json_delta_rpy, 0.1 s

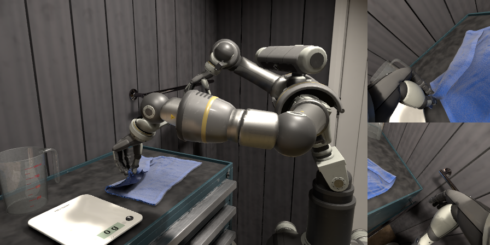R 543 16 1161, 0 0 -100, 100 0 0, 81, tips 13 -10 103, 18 89 104, 3 90 105, -11 90 102, -24 88 86. L 637 468 1043, 0 -1 -100, -97 25 0, 0, tips 11 -30 106, 14 -45 106, 2 -42 106, -10 -39 102, -23 -40 92. Camera 308 1177 1353, 24 -94 -23, -97 -24 -2

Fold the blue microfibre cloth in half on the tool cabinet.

{"left": {"position": {"x": -11.5, "y": 4.2, "z": -8.4}, "rotation": {"roll": 0.5, "pitch": -0.1, "yaw": 0.5}, "grip": 0.00}}
